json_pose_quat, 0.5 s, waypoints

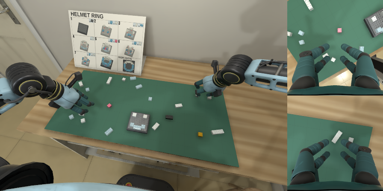R 546 -194 879, 37 7 -93, 15 -99 -1, 28, tips 19 -22 131, 19 22 131, -19 22 131, -19 -22 131. L 367 296 909, 32 -20 -93, -53 -85 0, 27, tips 19 22 131, 19 -21 131, -19 -21 131, -19 21 131. Base. Head 10 53. Camera 125 14 1353, 59 10 -80, 17 -98 0
{"right": {"position": [0.546, -0.194, 0.879], "rotation": [0.020, -0.979, -0.075, -0.188], "gripper": 0.028, "thumb": [0.019, -0.022, 0.131], "index": [0.019, 0.022, 0.131], "middle": [-0.019, 0.022, 0.131], "ring": [-0.019, -0.022, 0.131]}, "left": {"position": [0.367, 0.296, 0.909], "rotation": [0.054, 0.944, -0.269, 0.183], "gripper": 0.027, "thumb": [0.019, 0.022, 0.131], "index": [0.019, -0.021, 0.131], "middle": [-0.019, -0.021, 0.131], "ring": [-0.019, 0.021, 0.131]}, "base": [0.000, 0.000, 0.000], "head": [0.175, 0.932]}

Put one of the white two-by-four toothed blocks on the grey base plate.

{"right": {"position": [0.586, -0.252, 0.850], "rotation": [-0.009, -0.980, 0.055, -0.192], "thumb": [0.019, -0.023, 0.131]}, "left": {"position": [0.366, 0.296, 0.909], "rotation": [0.054, 0.943, -0.273, 0.183], "gripper": 0.026, "index": [0.019, -0.022, 0.131], "middle": [-0.019, -0.022, 0.131], "ring": [-0.019, 0.022, 0.131]}, "base": [0.000, 0.001, 0.000], "head": [0.177, 0.932]}
